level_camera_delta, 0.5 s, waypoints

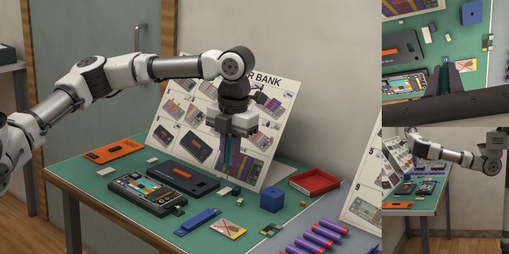R 103 484 996, -1 100 0, 78 0 -63, 14. Base. Camera 1466, 1 38 92, 100 -3 0

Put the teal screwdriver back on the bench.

R611505513500507499486 B500500500
